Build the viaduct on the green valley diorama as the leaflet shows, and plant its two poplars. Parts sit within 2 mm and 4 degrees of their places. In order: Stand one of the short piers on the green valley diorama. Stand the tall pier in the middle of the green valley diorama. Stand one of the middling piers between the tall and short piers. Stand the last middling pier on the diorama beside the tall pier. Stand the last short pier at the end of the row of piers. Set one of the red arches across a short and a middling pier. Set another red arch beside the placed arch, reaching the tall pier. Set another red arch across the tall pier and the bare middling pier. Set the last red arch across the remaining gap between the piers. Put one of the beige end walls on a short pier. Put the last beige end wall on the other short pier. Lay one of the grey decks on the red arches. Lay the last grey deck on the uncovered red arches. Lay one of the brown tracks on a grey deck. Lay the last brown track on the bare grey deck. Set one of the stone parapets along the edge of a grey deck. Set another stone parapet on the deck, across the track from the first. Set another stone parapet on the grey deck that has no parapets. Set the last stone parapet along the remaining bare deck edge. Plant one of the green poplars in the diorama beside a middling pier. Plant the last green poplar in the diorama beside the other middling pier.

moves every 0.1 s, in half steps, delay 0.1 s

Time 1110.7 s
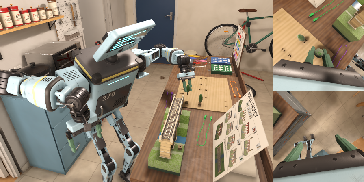C529 R444648405499600501426500433110e371584427 L583671549511587452402500478025e544629645

hold
hold
hold
B499502497
B497506487
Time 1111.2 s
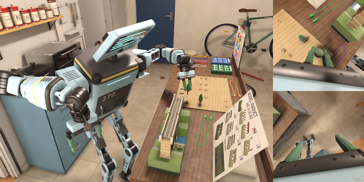C529 R444648405500600501426500433110e370584427 L583670548511587452402500479025e544629645

B494511472
B490517457
B487522446
B486526437
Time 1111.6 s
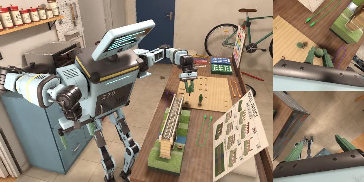C529 R430648413500600501418501442110e360584444 L585670539505587451400500490025e558629640

B485529431
B484530427
B485530427
B486529431
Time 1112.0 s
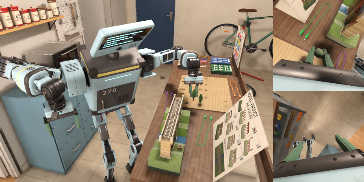C529 R408648433500600501408501461110e346584477 L587670523494587451401500512025e582629626

B487526438
B488521447
B491516459
B494511473
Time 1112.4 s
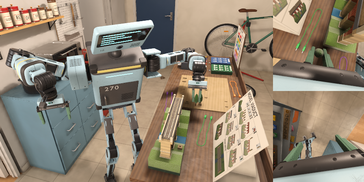C529 R395648450500600501403500476110e341584504 L586670510486587452404500528025e597629613

B497505488
hold
hold
hold
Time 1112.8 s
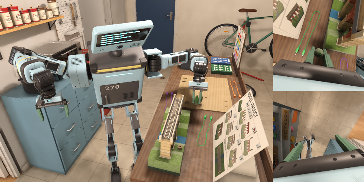C529 R394648452500600501402500478110e340584507 L585670508485587453404500530025e599629611

hold
hold
L500486500
L498470498
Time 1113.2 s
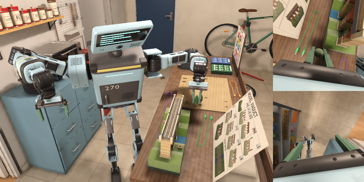C529 R394648452500600501402500478110e340584507 L586669508485587452404500530025e599629611

L494446488
L492428474500498500500
L488434460500490500500
L486452452500480500500
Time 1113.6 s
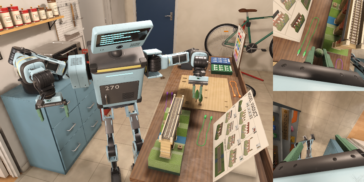C529 R394648452500600501402500478110e341584507 L584656503487587452404500527025e603627603

L486466452500470500500
L488474452500464500500
L486480448498462500500
L484480444498462500500
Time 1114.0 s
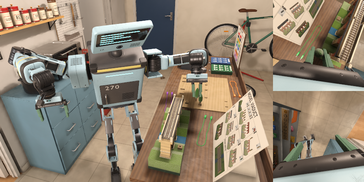C529 R394648452500600501402500478110e341584507 L581650492499587451400500502025e608624589

L479480440500462500500
L475482440500462500500
L474482448498462500500
L470480456498462500500e497478410
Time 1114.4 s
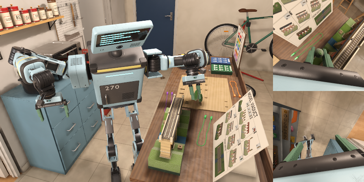C529 R394648452500600501402500478110e341584507 L576646480513587452403500474025e609622568

Re502496500 L466480468500462500500e489472414
L460482476500464500500e485472420
L456484486500464500500
L452480494500462500500
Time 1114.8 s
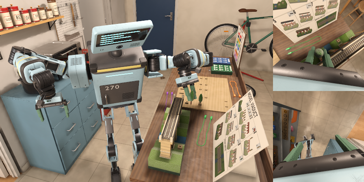C529 R394648452500600501402500478110e341584507 L567642475526587457414500449025e606616550

L448482504500462500500
L444484514500462500500e469450440
L442482522498462500500e466434452
L440482529498462500500e460426458
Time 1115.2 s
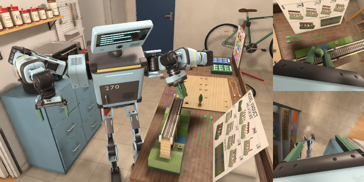C529 R394648452500600501402500478110e341583507 L556638477537586466432500426025e599606536

L440490533500464502500e456430462
L444492530500464502500e450432464
L450502526500462502500e452444466
L454512524500464502500e452450470
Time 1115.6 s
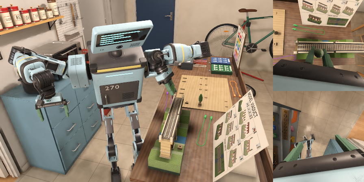C529 R394648452500600501402500478110e341584507 L544637484545586477455500411025e589592528

L458540522500476500500e460474466
L462570518500488500500e472504460
L476598510e486532458
L492606504e498546464
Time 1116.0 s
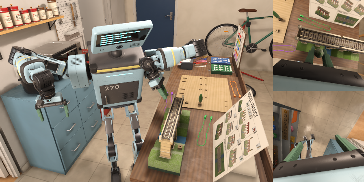C529 R393648452500600501402500478110e341584507 L536651488548586483466500406025e583591520

L500604500e500552468
L500596500e500550472
L500572500e500538480
L500546500
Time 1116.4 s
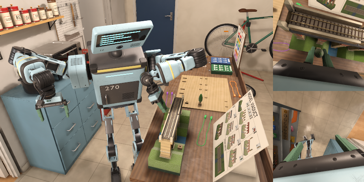C529 R394648452500600501402500478110e341584507 L536671488547586483466500406025e582601514

L500524500
L500512500
hold
hold
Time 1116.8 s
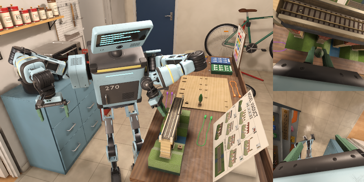C529 R394648452500600501402500478110e341584507 L536674488547586483466500406025e582603513

L500500500
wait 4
L502504496502500500500
L506508492504500502500
L510510488
L510508488502498502500
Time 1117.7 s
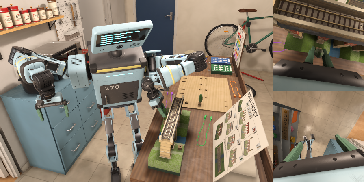C529 R394648452500600501402500478110e341584507 L537675486546587484466501406025e583604514

L506506492
L504506496
L504506498
L504506498
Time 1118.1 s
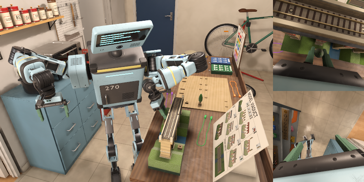C529 R394648452500600501402500478110e341584507 L538677485546587485467502406025e584605514

L502506500
L500508500
L500510500
L500510500
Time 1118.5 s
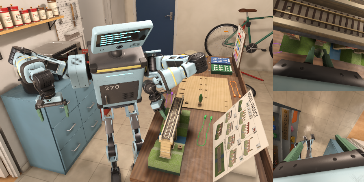C529 R394648452500600501402500478110e341584507 L539678485546587485467502406025e584606514

L500510500
L500510500
hold
hold
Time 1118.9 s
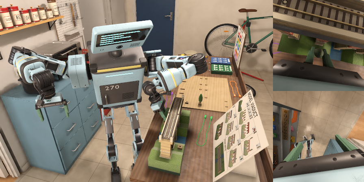C529 R394648452500600501402500478110e341584507 L539680485546587485467501406025e584607513

L500502500500500500509
L500500500
L500498500500502500509
L500498500500500500514
L500500500500500500500
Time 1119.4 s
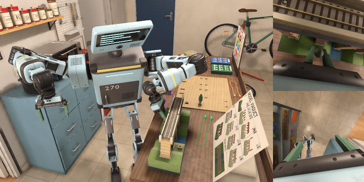C529 R394648452500600501402500478110e341584507 L539680485546587485466502406033e584607513

hold
hold
hold
hold
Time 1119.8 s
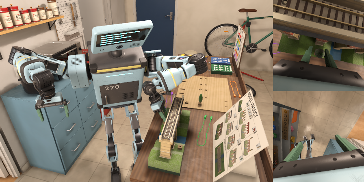C529 R394648452500600501402500478110e341584507 L539680485546587485466502406040e584607513

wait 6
L500500500502500500500
hold
L498500498504500502500
L498502498506500502500
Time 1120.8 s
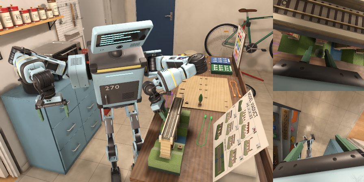C529 R394648452500600501402500478110e341584507 L538680485546588486466503406040e584607513

hold
L500502498504500500500
L500500500506500502500
L500500500
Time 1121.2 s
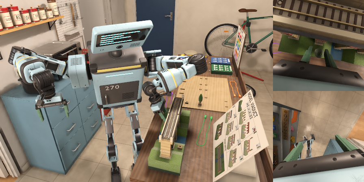C529 R394648452500600501402500478110e341584507 L538680485545589490466507406040e584608513

hold
hold
L498500500500500500460
hold
hold
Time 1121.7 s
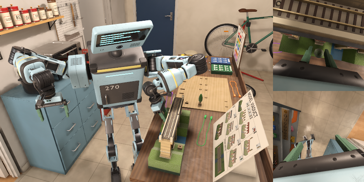C529 R394648452500600501402500478110e341584507 L538680485545589491466507406028e584608513

hold
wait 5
L500500500498500500500
L500500500496500500500
L500502500496500500500
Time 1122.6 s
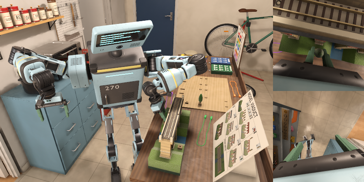C529 R394648452500600501402500478110e341584507 L538680485545589490466506406025e584608513

L500502502496500500500
L500502502496500500500
L502502502496500500500
L502502500496500500500
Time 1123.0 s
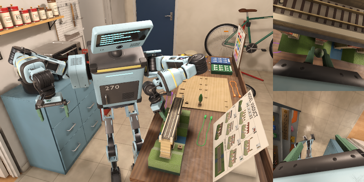C529 R394648452500600501402500478110e341584507 L538680485545588487466503406025e584608513

hold
L500502500
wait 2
L500500500500500500509
Le498494500
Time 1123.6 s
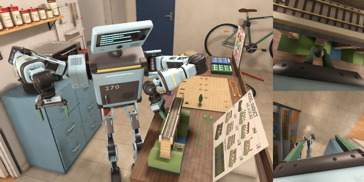C529 R394648452500600501402500478110e341584507 L538680485545588485466502406025e584608513

hold
L500500500500500500515
hold
hold
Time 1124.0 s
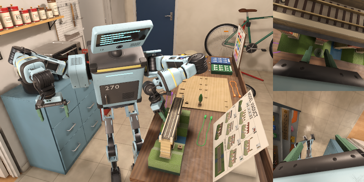C529 R394648452500600501402500478110e341583507 L538680485545588485466502406040e584607513

hold
hold
hold
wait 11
L500500500498500500500
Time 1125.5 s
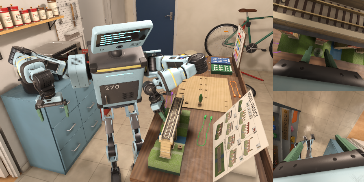C529 R394648452500600501402500478110e341583507 L538680485545588485466502406040e584607513

hold
L502500500498500502500
L502500500496500504500
L502500502496500504500
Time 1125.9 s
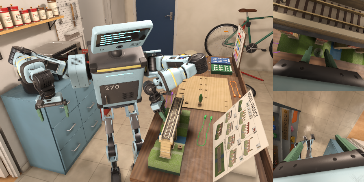C529 R394648452500600501402500478110e341583507 L538680485544588484466499406040e585607514

hold
L500500500498500502500
L500500500496500504500
hold
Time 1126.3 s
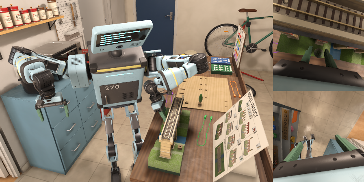C529 R394648452500600501402500478110e341583507 L539680485542589482466496406040e586608516

hold
hold
L500502500500500500460
hold
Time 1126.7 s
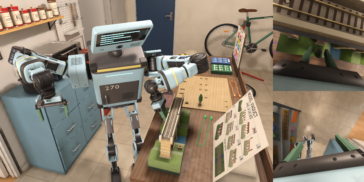C529 R394648452500600501402500478110e341583507 L539680486541589481466496406033e587608516

hold
hold
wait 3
L500500500502500498500
hold
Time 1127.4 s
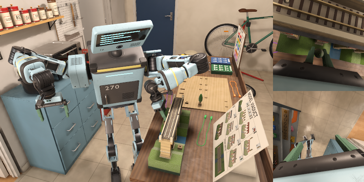C529 R394648452500600501402500478110e341583507 L539680486542589482466496406025e586608516

L500500498502500496500
L500500498502500496500
L500500498502500496500
L500500500502500498500
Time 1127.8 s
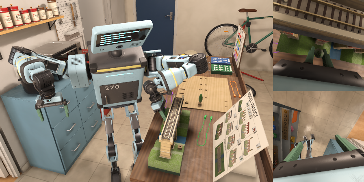C529 R394648452500600501402500478110e341583507 L538680485544588483466499406025e585608514

L500500500502500498500
L500502500502500498500
hold
hold
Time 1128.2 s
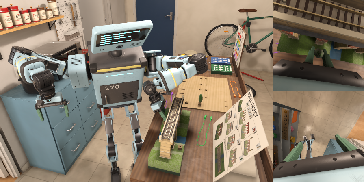C529 R394648452500600501402500478110e341583507 L538680485545588484466500406025e584608514

L500500500500500500509
L500498500
hold
L500500500500500500514
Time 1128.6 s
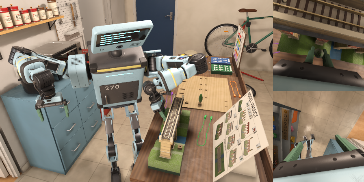C529 R394648452500600501402500478110e341583507 L538680485545588484466500406026e584607514

hold
hold
hold
hold
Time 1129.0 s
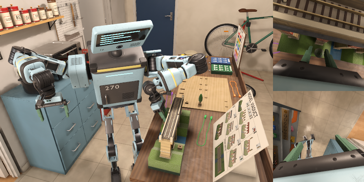C529 R394648452500600501402500478110e341583507 L538680485545588484466500406040e584607514

hold
hold
hold
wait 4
L494488502
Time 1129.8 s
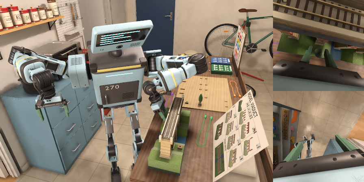C529 R394648452500600501402500478110e341583507 L538680485545588484466500406040e584607514

L488472504
L476450508e482468496
L468428510e478452498
L472408508e482444508
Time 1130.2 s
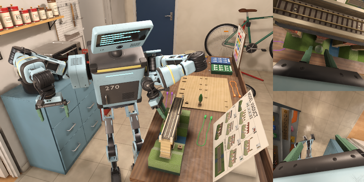C529 R394648452500600501402500478110e341584507 L534670487545588484466500406040e581601513

L486398506e486428526
L512400506e506428550
L534408506500502500503e525450562
L550436506500512500500e543484566
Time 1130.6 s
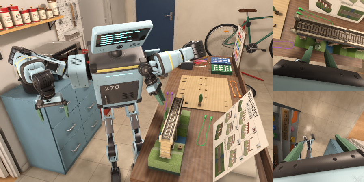C529 R393648452500600501402500478110e341584507 L535649488545588484466500406042e583588523

L558466506502524500500
L562484505502534500500
L564488505500536498500
L572494507500536498500
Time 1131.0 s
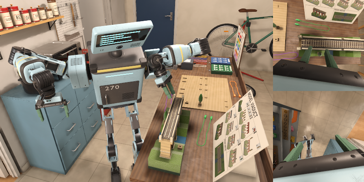C529 R394648452500600501402500478110e341584507 L548643489540588475446501416043e595593538

L580498509500536500500
L584502511500538500500
L584502513500538498500
L580504517500536498500
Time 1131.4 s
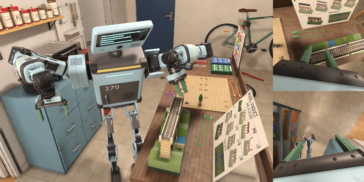C529 R394648452500600501402501478110e341584507 L566643491531588464425500434043e607607560

L574506521500536498500
L570508527500538498500
L566510531500538500500
L560514537500536500500
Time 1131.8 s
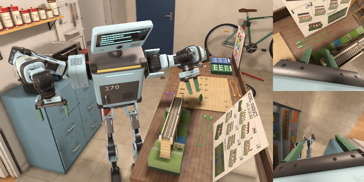C529 R394648452500600501402501478110e341584507 L581645497520588457409500458043e609623582

L554518542500536498500
L548518548500538498500e475550584
L542520552500538500500
L538524558500536500500
